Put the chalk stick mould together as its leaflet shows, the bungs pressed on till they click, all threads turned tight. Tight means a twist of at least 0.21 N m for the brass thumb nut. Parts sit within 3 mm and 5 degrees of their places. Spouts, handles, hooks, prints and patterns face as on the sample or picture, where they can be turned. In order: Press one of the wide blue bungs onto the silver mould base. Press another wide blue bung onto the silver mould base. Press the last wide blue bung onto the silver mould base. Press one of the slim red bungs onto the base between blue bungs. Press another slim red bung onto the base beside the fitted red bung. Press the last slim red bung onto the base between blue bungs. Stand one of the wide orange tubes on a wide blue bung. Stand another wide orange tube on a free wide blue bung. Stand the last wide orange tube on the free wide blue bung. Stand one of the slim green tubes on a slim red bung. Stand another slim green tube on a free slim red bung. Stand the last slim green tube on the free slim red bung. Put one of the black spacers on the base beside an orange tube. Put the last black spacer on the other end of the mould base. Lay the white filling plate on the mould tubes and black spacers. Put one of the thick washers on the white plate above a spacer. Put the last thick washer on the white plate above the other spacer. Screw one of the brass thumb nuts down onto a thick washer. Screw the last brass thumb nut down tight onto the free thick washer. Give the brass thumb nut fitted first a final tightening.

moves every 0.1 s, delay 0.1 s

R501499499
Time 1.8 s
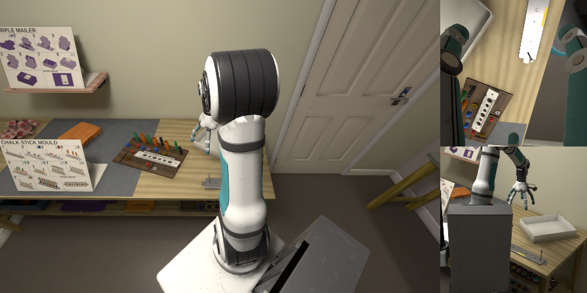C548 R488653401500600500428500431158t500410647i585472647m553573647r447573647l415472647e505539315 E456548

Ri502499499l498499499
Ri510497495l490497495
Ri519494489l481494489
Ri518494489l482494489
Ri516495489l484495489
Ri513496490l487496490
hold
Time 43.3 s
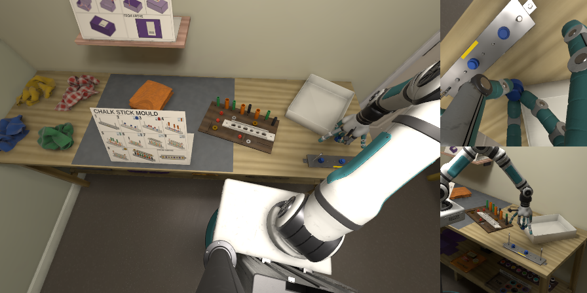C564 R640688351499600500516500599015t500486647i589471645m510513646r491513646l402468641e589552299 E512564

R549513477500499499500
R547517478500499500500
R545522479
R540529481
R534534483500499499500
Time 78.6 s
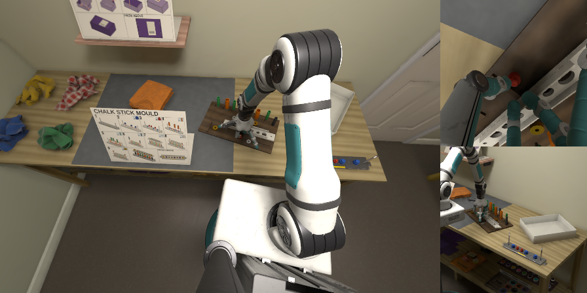C564 R526713373500600500560500580022t500481646i613463629m511515646r489516646l388463629e536562322 E512564

R500498499501518500500
R501498499501517500500
R501498499500517500500
R501498499500518500500
R501498499500518500500
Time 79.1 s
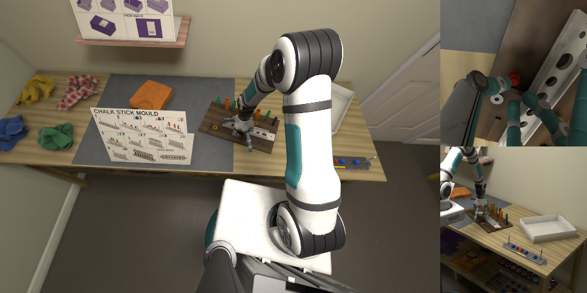C564 R526712373500600500581500559022t500481646i613463629m511515646r489516646l388463629e536562322 E512564

R501499499500517501500
R501499499500517501500
R500499499500518500500
R500499499500518500500
R500500499500517500500
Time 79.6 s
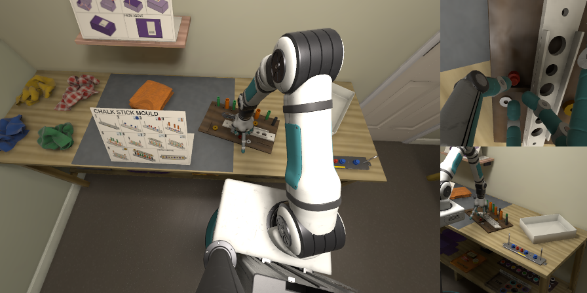C564 R526712373500600500596500529022t500481646i613463629m511515646r489516646l388463629e536562322 E512564

R501500499500517500500
R501500499500517500500
R501500499501518500500
R501500499501518500500
R500501499500517500500
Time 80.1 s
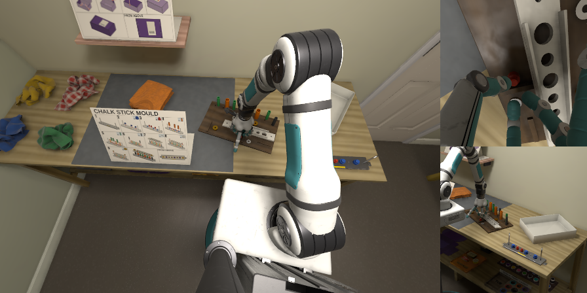C564 R526713373500600500600500493022t500481646i613463629m511515646r489516646l388463629e536562322 E512564

R500502499500517500500
R501502499500516500500
R501503499500513500500
R501505499500510500500
R501509499500506500500
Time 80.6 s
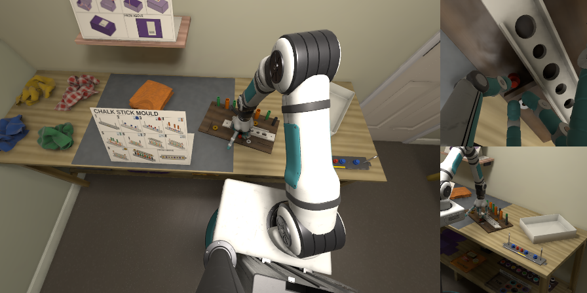C564 R526714374500600500594500466022t500481646i613463629m511515646r489516646l388463629e536564324 E512564

R501511499
R500510499
R500507499t500501500m499499500r500499500
R501504499t500505500m497497500r502497500
R501502499
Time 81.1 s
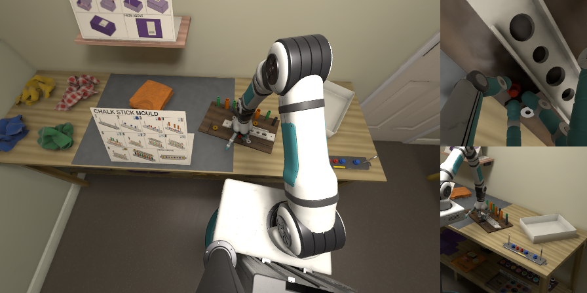C564 R526719374500600500593500463022t500482646i613463629m511515646r489516646l388463629e536567326 E512564

Rt500505500m497497500r502497500
Rt500505500m498497500r502497500
Rt500505500m498496500r502497500
Rt500499500m501500500r502497500
R501498498t500502498m499499499r501499499
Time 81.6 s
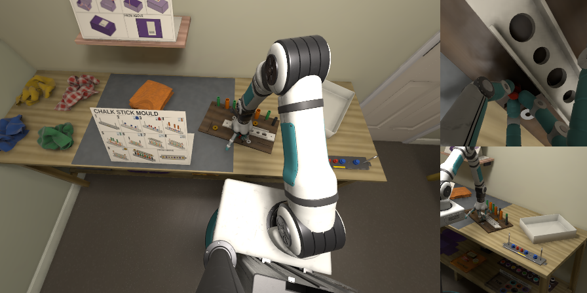C564 R526720374500600500593500463011t500488647i613463629m508512647r491512647l388463629e535567326 E512564

R501490498t500505496i498501501m497496497r502497497l502501502
R504480498500499500500t500509496i495502505m496494497r503496497l505502504
R516475495500495500500t500507497i494502505m497495497r502497498l506502505
R530474491500489500500i494502505l506502505
R542476488500485500500t500505497i493502506r503496498l506502505
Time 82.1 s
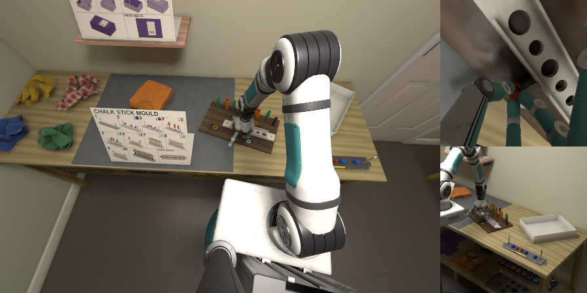C564 R530712372500600500595500468009t500489646i608465633m508511646r492511646l392465633e540560321 E512564

R548480486500483500500t500506497i495501504m497495497r503495497l506502505
R550483486500482500500t500507496m496494497l506502504
R550484486500482500500i498501501m496494496r504494496l506502504
R551485485500482500500l506502504
R552487485500481499500t500508496l507502504
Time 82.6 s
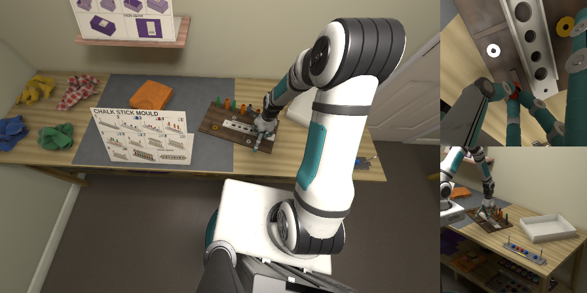C564 R555702365499600500600501499009t500489646i600467640m507511646r492511646l401468639e554551313 E512564

R552488485500481499500i497501502r504495497l507502504
R552489485500481499500i495501503l507502504
R552490485500481499500
R552491485499481500500
R552492486499481500500
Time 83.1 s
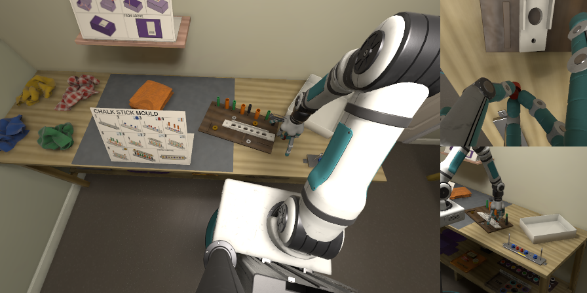C564 R583697358500600501594500534008t500490646i595469643m508511646r492511646l409470645e567548305 E512564

R552493485500481499500i498501501l501501500
R552494485500481499500
R552495485500481499500
R552497485500481499500
R553498485500481499500i498501501
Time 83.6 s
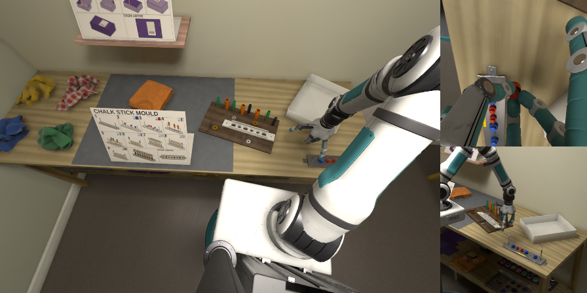C564 R611694351500600500577500564008t500490646i593470644m508511646r492511646l411471645e580548300 E512564

R552499485500481500500
R552501485500481500500
R552504485500481499500
R551507485500481499500
R550511485500481499500
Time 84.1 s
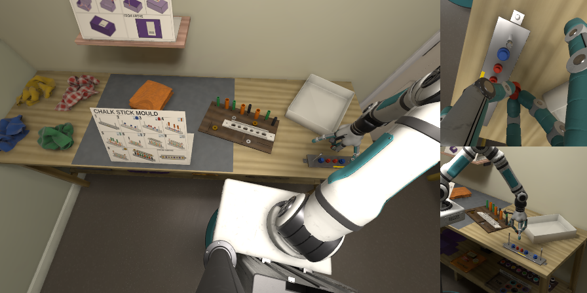C564 R636694344499600501553500585008t500490646i592470644m508511646r492511646l411471645e591553298 E512564

R549515486500482499500
R545522487500484499500
R539527489500486499500
R528530492500489499500
R517529494500493499500
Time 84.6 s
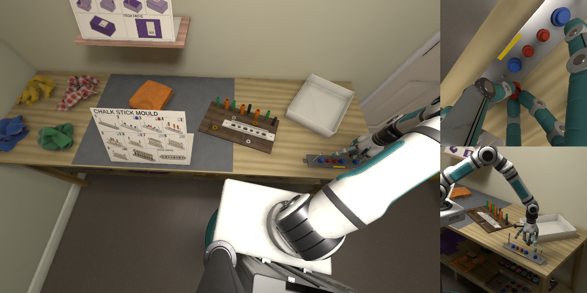C564 R662706337499600500522500598008t500490646i592470644m508511646r492511646l411471645e609569298 E512564

R507524497500497499500
R502517499500499499500
R500508500
hold
hold
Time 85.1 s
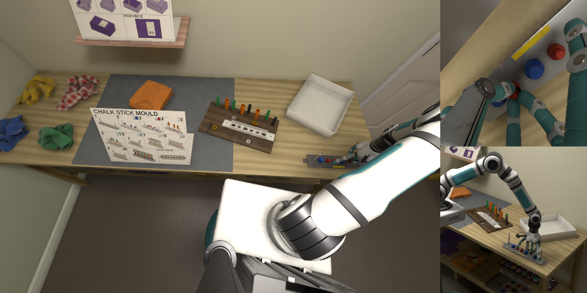C564 R666716336500600500517500598008t500490646i592470644m508511646r492511646l411471645e612575299 E512564

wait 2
R498499499
R497499499
hold
R499498500
hold
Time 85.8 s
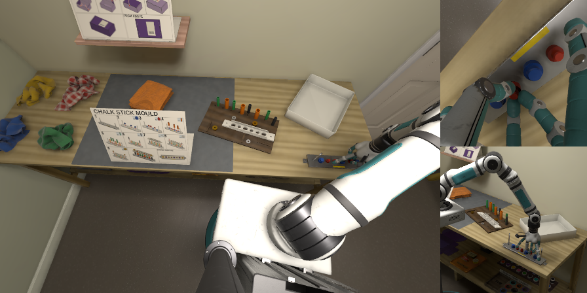C564 R665716336500600500517500598008t500490646i592470644m508511646r492511646l411471645e612574299 E512564

hold
R499502499
R499504499
R499504499500497500500
R499504500500494500500
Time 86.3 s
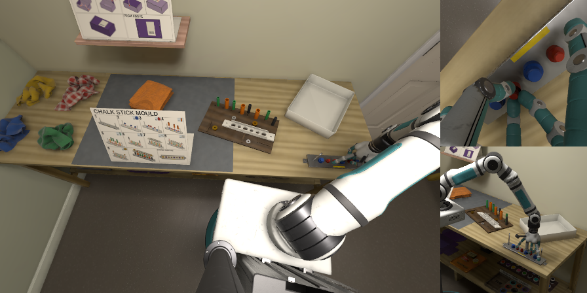C564 R665717336500600500517500598008t500490646i592470644m508511646r492511646l411471645e612575299 E512564

R499504500500491500500
R499506499500489500500
R499508499500491500500
R499511499500494500500
R499513499
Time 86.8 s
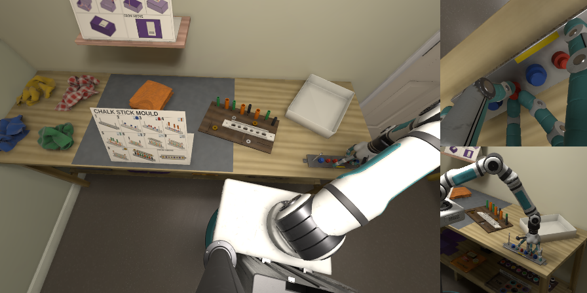C564 R666719336500600500503500600008t500490646i592470644m508510646r492511646l411471645e613577300 E512564

R499512499
R499508499
R498503499
R498501499
R499500499
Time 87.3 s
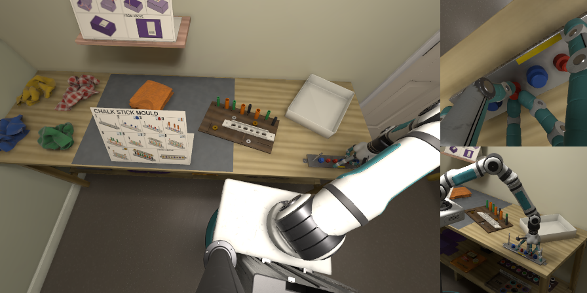C564 R666719336500600500500500600008t500490646i592470644m508511646r492511646l411471645e613577300 E512564

hold
hold
R499506499
R499511499
R498514499
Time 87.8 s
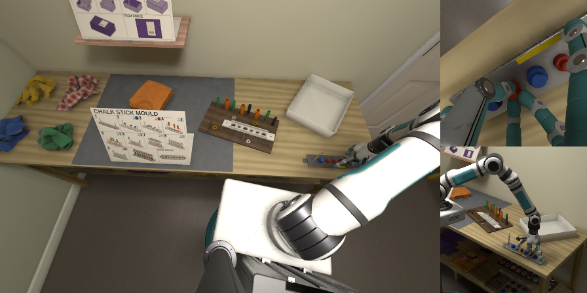C564 R666719336500600500500500600008t500490646i592470644m508510646r493511646l411471645e614577300 E512564

R498515499
R499508499
R499501499
R499499499
R499498499
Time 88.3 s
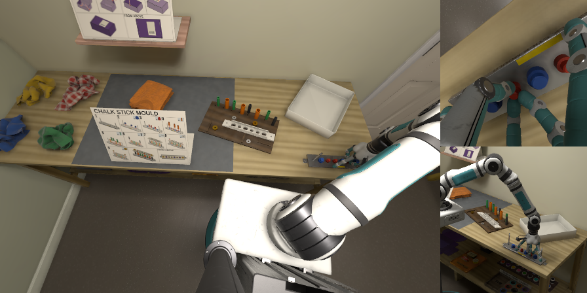C564 R666719336500600500500500600008t500490646i591470644m508510646r492511646l411471645e613577300 E512564

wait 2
R499499500t500504497m498497498r502497498
R499500500t500499500m500499500r500499500
Rm500501500r500501500
Rm501501500r499501500
Rt500499500m501502500r499502500
hold
Rt500495500m503504500r497504500
R499495499t500495500m502503500r498503500
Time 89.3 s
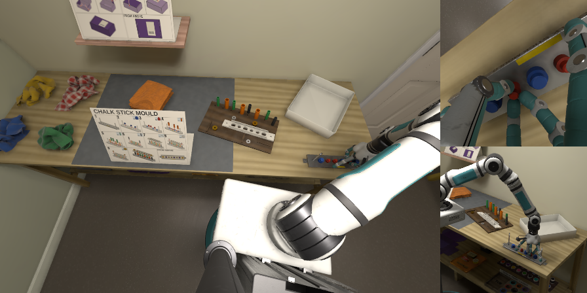C564 R665720336500600500500500600014t500487646i591470644m509513646r491513646l411471645e613577300 E512564

R499484499t500495500m501501500r499501500
R499470499t500497500i508497495m500501500l491497495
R498459499t500495500i513496492m502503501r498503501l487495492
R494453502t500492500i516495489m504506501r495506501l483494490
R483454509i512496491l486495490
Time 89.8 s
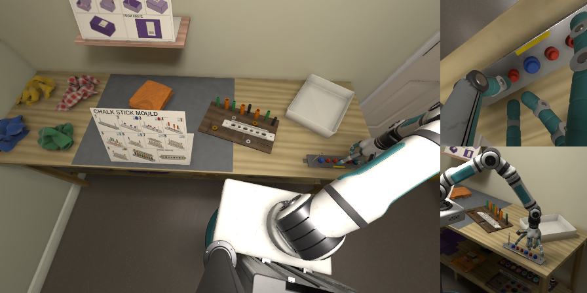C564 R665704336500600500500500600025t500479646i602467638m512516646r488517646l399467638e607566296 E512564

R471460516i510497492m503505500l489497492
R461470522500501500500l495498495
R456479525i504498496
R454485526500501501500l496499496
R453490526500502501500l498499498
